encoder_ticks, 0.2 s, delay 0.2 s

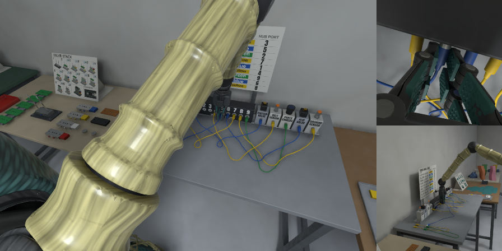R joints 119 15 13 85 -31 -39 17, 841 -260 65, 0 1 -100, 2 -100 -1, 14. Torso joints 753. Base. Camera 114 -407 722, 64 30 -70, 37 -93 -7
3399,2220,2201,3017,1696,1608,2243,14,753,0,0,2048

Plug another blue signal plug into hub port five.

3390,2218,2205,2996,1700,1599,2239,0,753,0,0,2048
